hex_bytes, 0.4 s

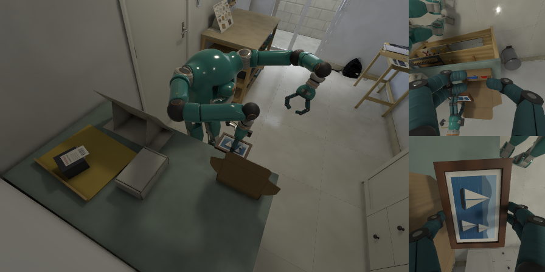R 205 736 590, -7 100 4, 46 0 89, 107, tips 0 -64 146, 12 60 147, -12 59 146. L 519 655 778, -34 91 -26, 73 7 -68, 30, tips 0 24 129, 12 -23 131, -12 -23 131. Base. Camera 1794, 5 75 66, 100 -7 0

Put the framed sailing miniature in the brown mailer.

3E472AB2980180682045F800800800800800800800800800800800800800800800C2E800800800800800800800800800800800800
